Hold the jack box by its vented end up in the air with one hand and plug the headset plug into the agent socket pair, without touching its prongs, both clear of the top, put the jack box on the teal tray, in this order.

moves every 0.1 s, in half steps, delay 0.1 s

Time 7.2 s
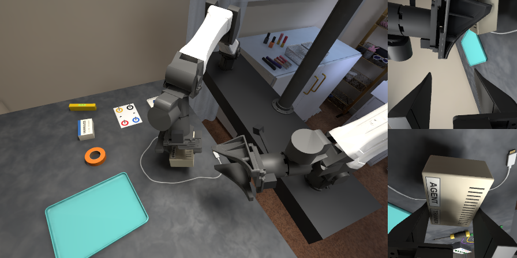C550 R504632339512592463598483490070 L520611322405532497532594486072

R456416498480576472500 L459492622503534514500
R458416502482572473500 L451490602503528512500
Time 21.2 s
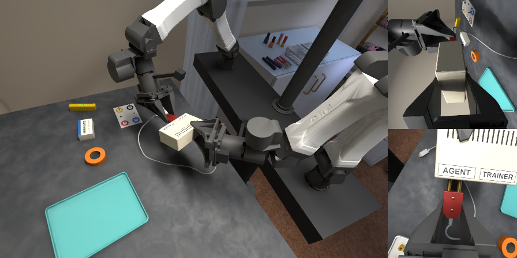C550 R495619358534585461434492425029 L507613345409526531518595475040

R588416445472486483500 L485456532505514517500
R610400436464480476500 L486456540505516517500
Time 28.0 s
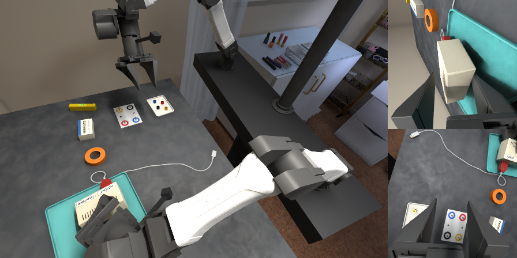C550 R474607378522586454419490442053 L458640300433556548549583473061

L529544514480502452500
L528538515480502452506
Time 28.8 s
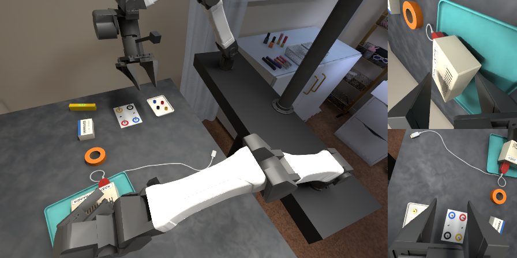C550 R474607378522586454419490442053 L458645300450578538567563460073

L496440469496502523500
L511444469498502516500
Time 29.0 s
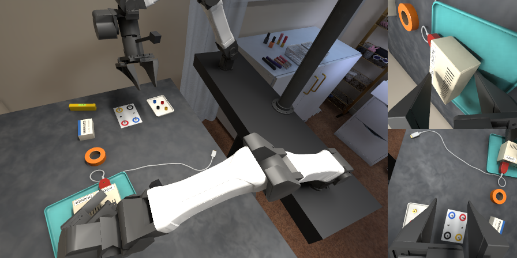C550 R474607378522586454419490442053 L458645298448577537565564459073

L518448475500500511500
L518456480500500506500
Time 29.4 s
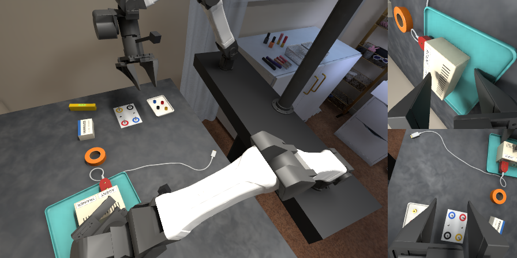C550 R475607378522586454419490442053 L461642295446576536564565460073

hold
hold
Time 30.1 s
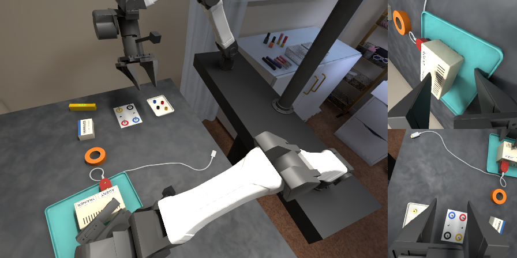C550 R475607378523586454419490442053 L466642294449577538566563460073

L563382459502502504500
L548388463500500506500
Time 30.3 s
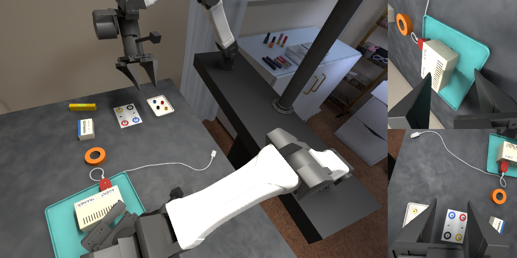C550 R474607378523586454419490442053 L471636291450578539567563460073

L534412471500500506500
L521444487502500504500
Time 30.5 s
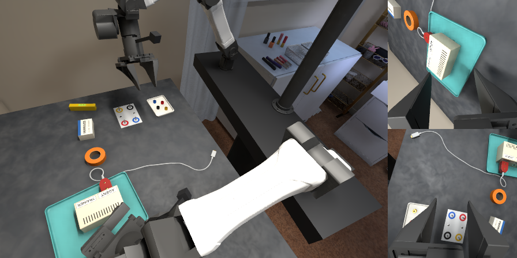C550 R475607378523586454419490442053 L474628287448577537566564460073

hold
L510480504503502501500
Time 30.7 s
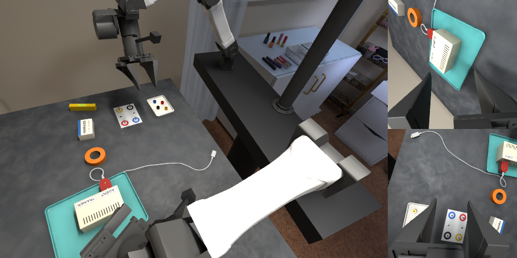C550 R475607378523586454419490442053 L475625286447577537566564461073

hold
hold
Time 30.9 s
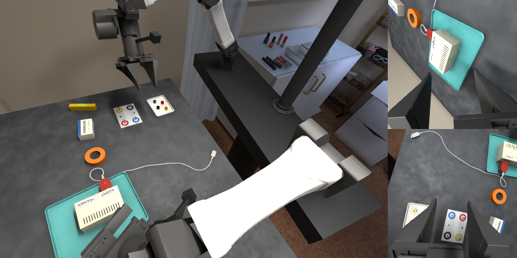C550 R475607378523586454419490442053 L475625286448577537566564461073

hold
hold
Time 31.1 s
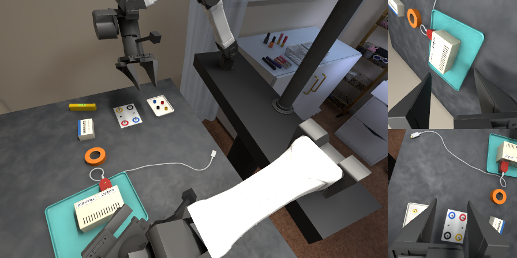C550 R475607378523586454419490442053 L475625286448577537566564461073

hold
hold
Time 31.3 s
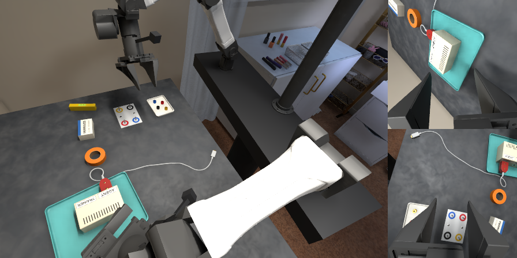C550 R475607378523586454419490442053 L475625286448577537566564461073

hold
hold
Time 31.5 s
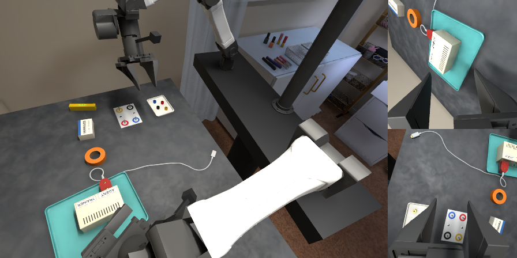C550 R475607378523586454419490442053 L475625286448577537566564461073

done
